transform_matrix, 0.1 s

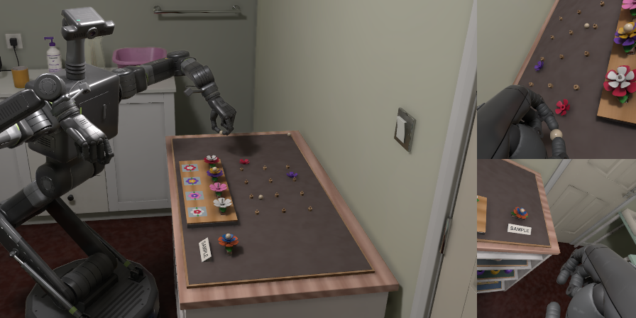R 399 -341 261, 0 0 -100, 100 0 0, 14, tips 17 27 106, 18 67 108, 6 43 74, -10 40 66, -21 39 60. L 418 320 104, 0 1 -100, -99 17 0, 3, tips 18 -33 106, 18 -58 108, 6 -45 63, -10 -43 56, -22 -42 51. Base. Camera 1296 -1310 893, -40 81 -43, 89 45 2
right matrix: -0.001 1.000 0.001 0.399 1.000 0.001 0.003 -0.341 0.003 0.001 -1.000 0.261; gripper: 0.014; thumb: 0.017 0.027 0.106; index: 0.018 0.067 0.108; middle: 0.006 0.043 0.074; ring: -0.010 0.040 0.066; little: -0.021 0.039 0.060
left matrix: -0.167 -0.986 -0.001 0.418 -0.986 0.167 0.005 0.320 -0.005 0.002 -1.000 0.104; gripper: 0.003; thumb: 0.018 -0.033 0.106; index: 0.018 -0.058 0.108; middle: 0.006 -0.045 0.063; ring: -0.010 -0.043 0.056; little: -0.022 -0.042 0.051
base: 0.000 0.000 0.000

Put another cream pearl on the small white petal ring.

right matrix: -0.001 1.000 0.002 0.399 1.000 0.001 0.003 -0.341 0.003 0.002 -1.000 0.261; ring: -0.010 0.041 0.066
left matrix: -0.234 -0.972 0.000 0.431 -0.972 0.234 -0.004 0.263 0.004 -0.001 -1.000 0.103; gripper: 0.000; thumb: 0.018 -0.038 0.104; index: 0.020 -0.051 0.104; ring: -0.010 -0.044 0.056; little: -0.021 -0.041 0.051
